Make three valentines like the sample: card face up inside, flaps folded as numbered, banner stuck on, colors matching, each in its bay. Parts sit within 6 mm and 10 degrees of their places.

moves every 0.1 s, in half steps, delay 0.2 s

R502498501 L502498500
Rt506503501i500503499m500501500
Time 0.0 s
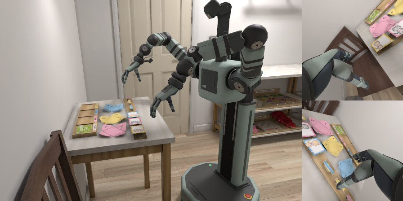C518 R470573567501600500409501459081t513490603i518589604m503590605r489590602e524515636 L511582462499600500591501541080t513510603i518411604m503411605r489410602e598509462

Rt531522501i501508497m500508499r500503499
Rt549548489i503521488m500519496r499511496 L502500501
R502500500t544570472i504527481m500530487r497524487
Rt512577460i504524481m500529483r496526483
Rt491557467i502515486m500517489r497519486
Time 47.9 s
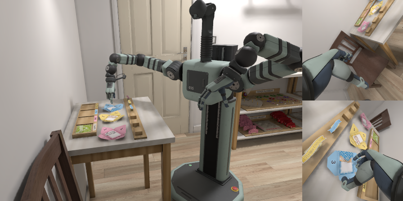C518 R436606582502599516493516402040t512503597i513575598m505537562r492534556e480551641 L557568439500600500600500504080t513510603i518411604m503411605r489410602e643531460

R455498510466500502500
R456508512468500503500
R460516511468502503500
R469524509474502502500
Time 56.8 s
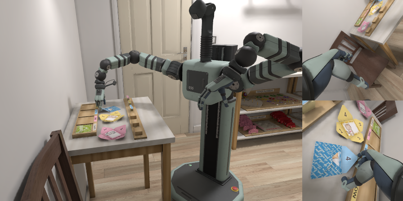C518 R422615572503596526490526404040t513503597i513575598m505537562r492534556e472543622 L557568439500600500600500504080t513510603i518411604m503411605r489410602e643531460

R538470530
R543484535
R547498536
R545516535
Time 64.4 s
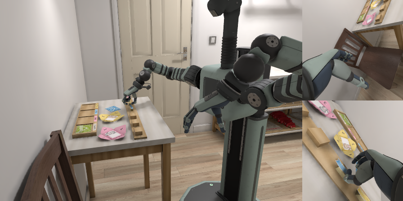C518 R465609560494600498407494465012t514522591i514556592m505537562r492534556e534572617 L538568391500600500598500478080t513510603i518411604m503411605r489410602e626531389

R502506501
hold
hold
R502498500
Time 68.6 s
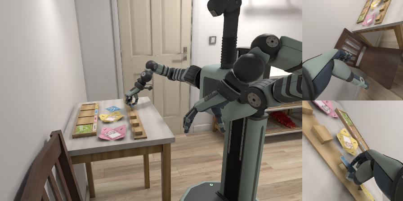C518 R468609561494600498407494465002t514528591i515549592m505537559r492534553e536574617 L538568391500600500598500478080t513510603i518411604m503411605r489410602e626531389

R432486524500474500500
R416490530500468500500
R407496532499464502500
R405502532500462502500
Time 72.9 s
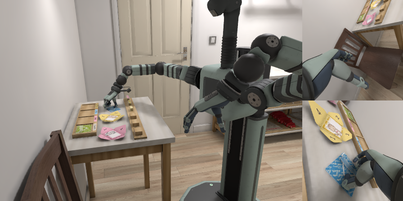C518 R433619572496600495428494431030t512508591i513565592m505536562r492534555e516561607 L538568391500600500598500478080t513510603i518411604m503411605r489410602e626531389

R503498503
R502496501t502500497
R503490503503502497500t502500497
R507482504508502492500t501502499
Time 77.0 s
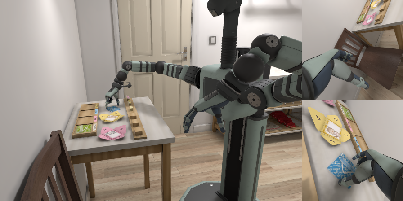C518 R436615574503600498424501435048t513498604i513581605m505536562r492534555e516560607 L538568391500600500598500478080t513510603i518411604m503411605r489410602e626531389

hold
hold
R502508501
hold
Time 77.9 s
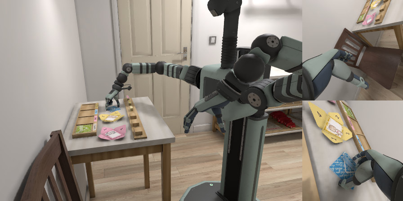C518 R436617574503600499424501435047t512497601i513577602m505536562r492534555e516560607 L538568391500600500598500478080t513510603i518411604m503411605r489410602e626531389

Rt500505502i500496502m500500498r500500499
R502504501m500500497r500500497
R502496501t501505500i501495499
R504486501m500500497
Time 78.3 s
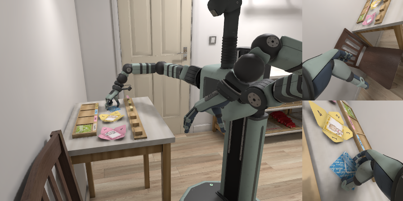C518 R436618574502600498424501435040t512503599i512575600m505536561r492534555e516560607 L538568391500600500598500478080t513510603i518411604m503411605r489410602e626531389

R504476501m500500497r500500498
R502468500t500503499r500500498
R494460493498502500500i500496499m500500498
R482454484500506500500t499502499r500501498
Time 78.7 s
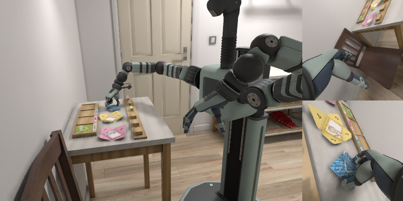C518 R436616575503600498424501435037t513505599i513574599m505537558r492534552e516560607 L538568391500600500598500478080t513510603i518411604m503411605r489410602e626531389

R464458469500516500500
R446470455500524500500
R432484446500530500500
R427492441500532502500
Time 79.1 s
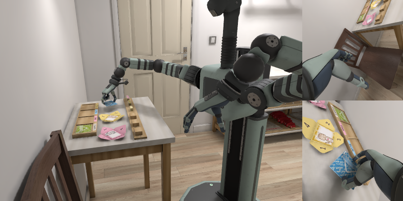C518 R431607570503600498419501441038t513505598i513573598m505537556r492535550e513556604 L538568391500600500598500478080t513510603i518411604m503411605r489410602e626531389

R424498439500532502500e439486424
R427500441500532502500
R436504445500528502500
R446504453500524502500
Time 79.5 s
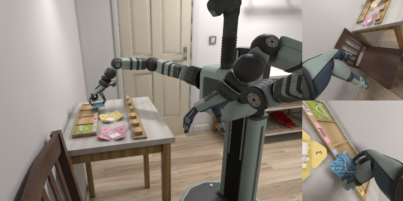C518 R415606558502600497408501461038t513505598i513573598m505537556r492535549e502551592 L538568391500600500598500478080t513510603i518411604m503411605r489410602e626531389

R459510466500518500500
R472514478500512500500
R485510489
R497502497500502502500
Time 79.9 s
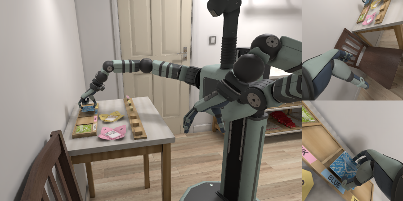C518 R405608549502600497403501475038t513505598i513573598m505537556r492535549e493551575 L538568391500600500598500478080t513510603i518411604m503411605r489410602e626531389

hold
hold
R502498500
hold
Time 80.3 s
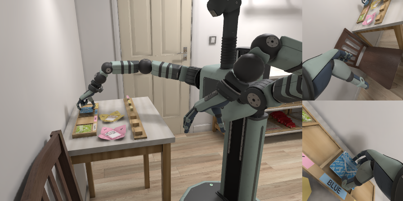C518 R403609548501600498403501477038t513505598i513573598m505537556r492535549e492551572 L538568391500600500598500478080t513510603i518411604m503411605r489410602e626531389

hold
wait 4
R502510501
R503522503500498500500
R503526503
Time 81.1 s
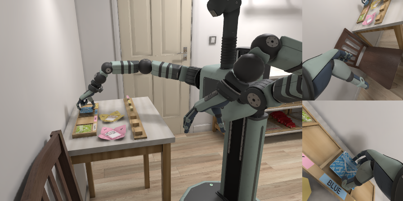C518 R403609548501600498403501477038t513505598i513573598m505537556r492535549e491551572 L538568391500600500598500478080t513510603i518411604m503411605r489410602e626531389

R502518501
R502510501
hold
hold
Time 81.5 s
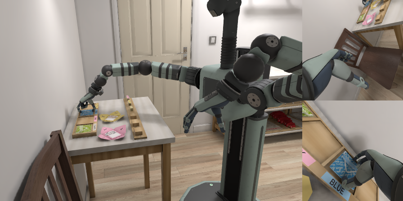C518 R403614548501600498403501476038t513505598i513573598m505537556r492535549e491553573 L538568391500600500598500478080t513510603i518411604m503411605r489410602e626531389

hold
Rt500502500i500498500
R504496499t500501500i500501500
R504494499t500499501i500501501
R502494501t500499502i500501502
R502492501t500498502i500501502
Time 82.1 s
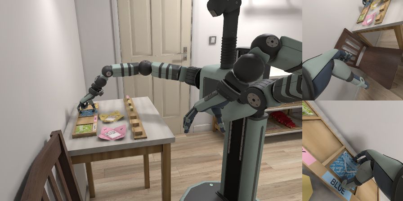C518 R403614548501600498403501476038t513505598i513574598m505537556r492535549e491554573 L538568391500600500598500478080t513510603i518411604m503411605r489410602e626531389

R502490500t500497503i500503504m500500502r500500502
R502480500m500500504r500499504
R502470501t500498502i500503502m500500505r500499504
R504460501r500499504
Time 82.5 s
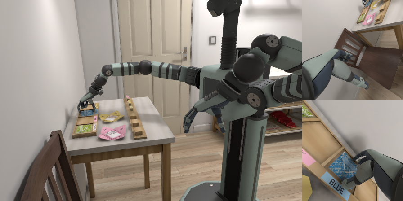C518 R403612548501600498403501476042t512502600i513577601m505536557r492535550e491553573 L538568391500600500598500478080t513510603i518411604m503411605r489410602e626531389

R504460499t500499500m500500502
R504472499m500500501
Rm500500501
hold
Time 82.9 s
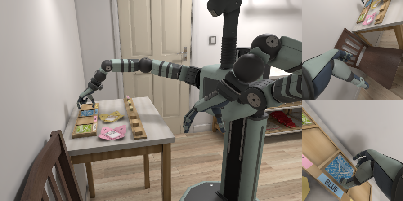C518 R403605548501600498403501476044t513501602i513578603m505536561r492533555e492550572 L538568391500600500598500478080t513510603i518411604m503411605r489410602e626531389

hold
hold
R522494505500512498500t500501498i500499498
R543490511501526494500t500504498i500497499
R563490514500540492500t501512500i501488500m500500499r500500499e519498545
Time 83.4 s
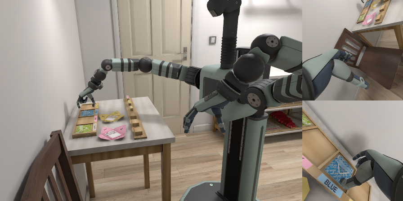C518 R403605548501600498403501476045t512500601i513578603m505536562r492533555e492549571 L538568391500600500598500478080t513510603i518411604m503411605r489410602e626531389

R574494518502550489500t500501497i500499497m500500501r500500501
R581498520502556489500t500506500i500494500m500500499r500501500
R583498520499560488500t500495498i500506498m500500501r500500501e514482517
R584500518497560486500t500501500i500499500e514470509
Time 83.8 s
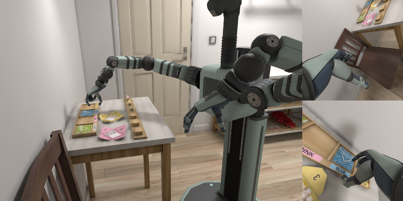C518 R416603552507600497401507508035t513507599i513572601m505536562r492533555e496548581 L538568391500600500598500478080t513510603i518411604m503411605r489410602e626531389

R586498515497560486500t500496498i500504497e514456499
R587498511495560487500i500502498e516438490
R586496507495560487500e521428483
R578496499493556489500e517434478
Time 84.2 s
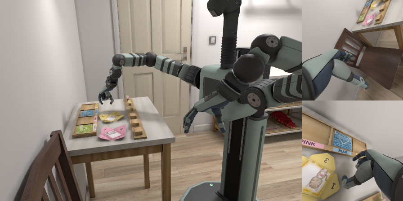C518 R434603555513599491413515548037t513505598i513574599m505536563r492534556e499543584 L538568391500600500598500478080t513510603i518411604m503411605r489410602e626531389

R568500491494552491500e512448473
R549514489494542493500e504468472
R531528491495532495500e497486476
R515534494497520497500e494494481
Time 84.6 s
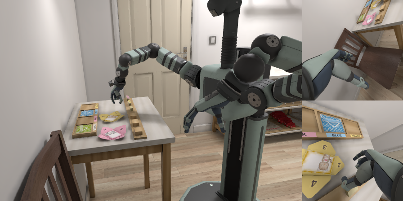C518 R449603554515597482439523576040t513503597i513576598m505536563r492534556e503530581 L538568391500600500598500478080t513510603i518411604m503411605r489410602e626531389

R508532498498510499500e492496483
R504520499e495498489
hold
R500500502500500500500
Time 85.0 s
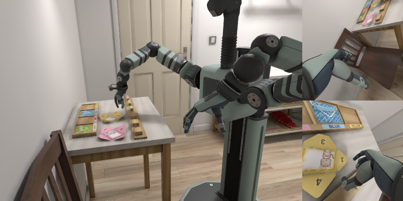C518 R452610553514597478450526583040t513503597i513576598m505536563r492534556e503527577 L538568391500600500598500478080t513510603i518411604m503411605r489410602e626531389

R500498502
R500502502
R500516500e494502491
R500532498e492500483
R500528498e494498483
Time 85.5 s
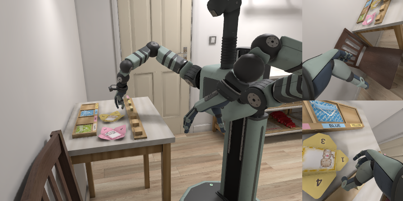C518 R452611553514597478450526583040t513503597i513576598m505536563r492534556e503527577 L538568391500600500598500478080t513510603i518411604m503411605r489410602e626531389

R501516496e496494482
R499504486e494490475
R497500476e493492469
R496494481
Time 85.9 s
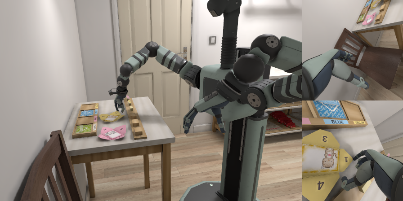C518 R452616552514597478450526583040t513503597i513576598m505536563r492534556e502527574 L538568391500600500598500478080t513510603i518411604m503411605r489410602e626531389

R497488486
R497482488
R498478484
R496474474
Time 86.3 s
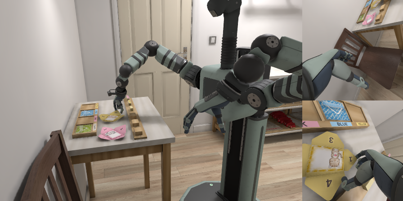C518 R451615548514597478450526583040t513503597i513576598m505536563r492534556e501525569 L538568391500600500598500478080t513510603i518411604m503411605r489410602e626531389

R492472465
R491482459
R490496457
R491512459
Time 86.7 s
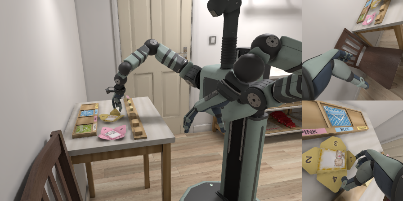C518 R450610543514597478450526583040t513503597i513576598m505536563r492534556e501523565 L538568391500600500598500478080t513510603i518411604m503411605r489410602e626531389

R491522463
R494526475
R497518486
R496488493503500503500
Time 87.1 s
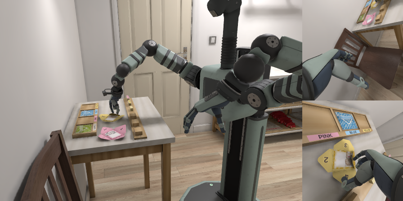C518 R447612534514597479450526583040t513503597i513576598m505536563r492534556e498524556 L538568391500600500598500478080t513510603i518411604m503411605r489410602e626531389

R494458493508500506500
R486448485517500512500e516470437
R477456479528500516500e516478400
R465472471535500519500e511500378
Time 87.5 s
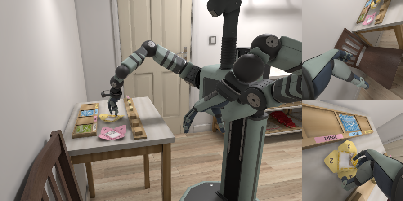C518 R446611532512597481450523583040t513503597i513576598m505536563r492534556e498524553 L538568391500600500598500478080t513510603i518411604m503411605r489410602e626531389

R457490467536500521500e508528373
R457506467534500521500e507548377
R462516468531500519500
R472526476524500517500
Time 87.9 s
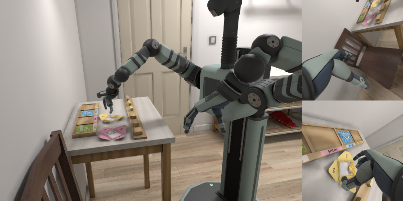C518 R438605527500600503448497585040t513503597i513576598m505536563r492534556e501523530 L538568391500600500598500478080t513510603i518411604m503411605r489410602e626531389

R482532486517500512500
R491522496
R498508500
hold
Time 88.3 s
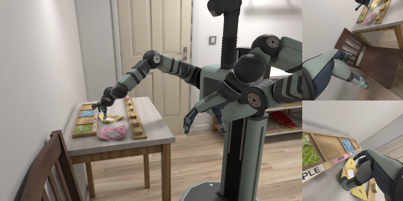C518 R432609522488597521450475583040t513503597i513576598m505536563r492534556e502535513 L538568391500600500598500478080t513510603i518411604m503411605r489410602e626531389

hold
hold
hold
R501500506
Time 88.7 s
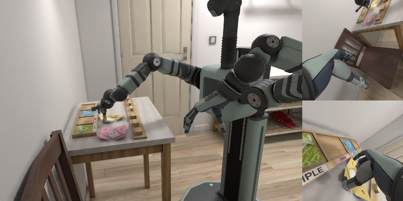C518 R431611521487597522450474583040t513503597i513576598m505536563r492534556e501537512 L538568391500600500598500478080t513510603i518411604m503411605r489410602e626531389

R500500508
hold
hold
hold
R503518503
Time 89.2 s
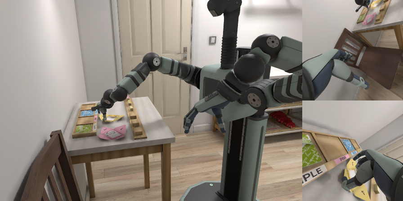C518 R431611522487597522450474583040t513503597i513576598m505536563r492534556e501537513 L538568391500600500598500478080t513510603i518411604m503411605r489410602e626531389

R503534503502498500500
R501532504
R501518506500500500500
R506504517
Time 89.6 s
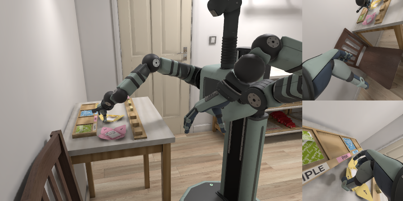C518 R431614522487597523450474582040t513503597i513576598m505536563r492534556e500539512 L538568391500600500598500478080t513510603i518411604m503411605r489410602e626531389

R508500527e502484510
R506494525e502484510
R504488518
R505482513
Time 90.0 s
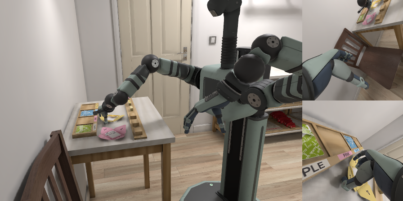C518 R432616525487597523449474582040t513503597i513576598m505536563r492534556e500538514 L538568391500600500598500478080t513510603i518411604m503411605r489410602e626531389

R506480517
R509474529
R509472539
R513482546
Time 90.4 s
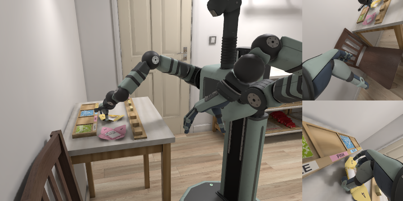C518 R433613528487597523450474582040t513503597i513576598m505536563r492534556e500534516 L538568391500600500598500478080t513510603i518411604m503411605r489410602e626531389

R513496548
R513512546
R509522541
R507526529
